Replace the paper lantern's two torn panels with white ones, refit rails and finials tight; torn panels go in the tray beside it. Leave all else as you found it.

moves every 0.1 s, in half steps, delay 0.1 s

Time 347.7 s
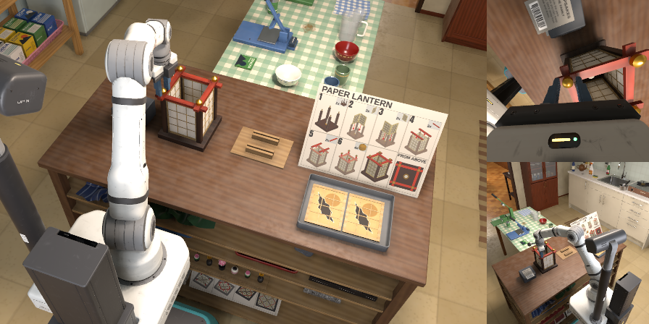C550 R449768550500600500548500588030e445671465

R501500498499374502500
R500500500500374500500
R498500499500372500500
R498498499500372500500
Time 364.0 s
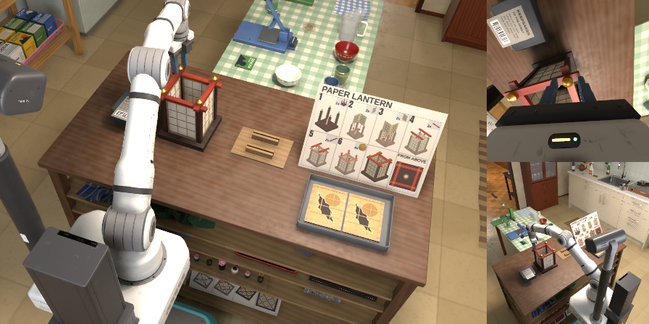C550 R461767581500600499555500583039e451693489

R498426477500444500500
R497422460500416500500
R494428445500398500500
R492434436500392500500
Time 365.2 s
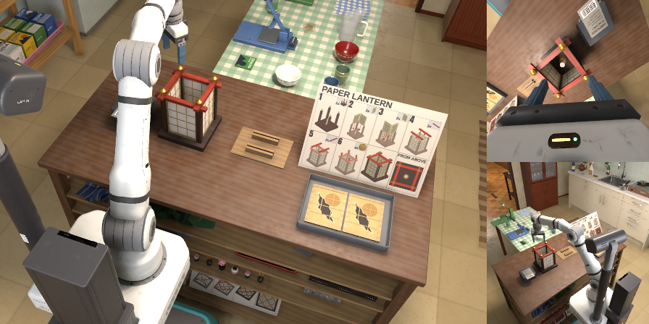C550 R459738560500600500442500582079e448673467

hold
hold
hold
hold
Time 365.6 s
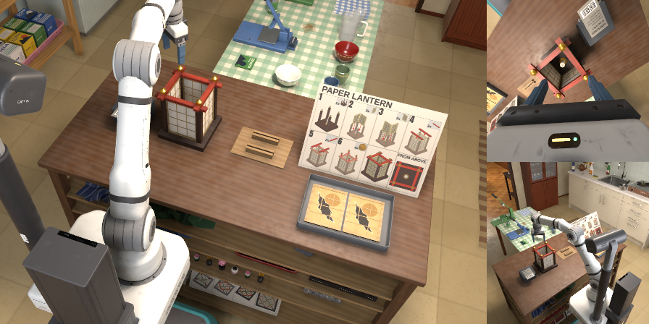C550 R459738560500600500442500582079e448673467

hold
hold
hold
hold
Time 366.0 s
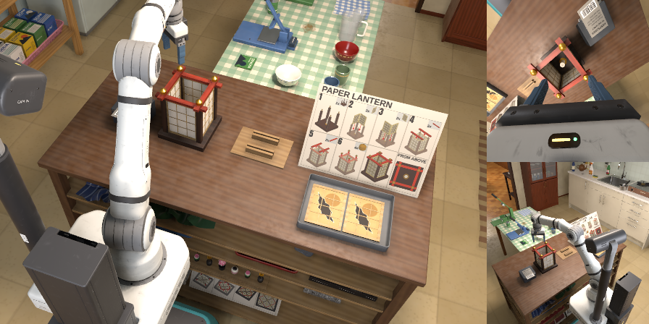C550 R459738560500600500442500582079e448673467

hold
hold
hold
hold
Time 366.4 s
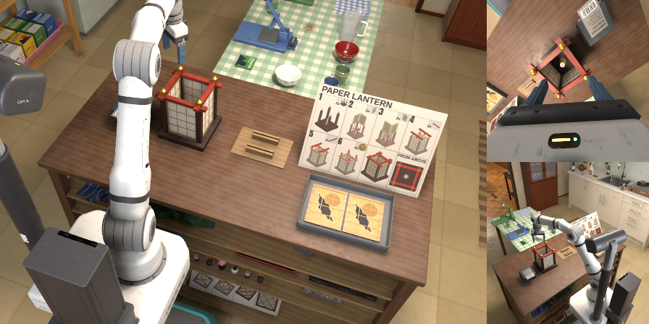C550 R459738560500600500442500582079e448673467

done
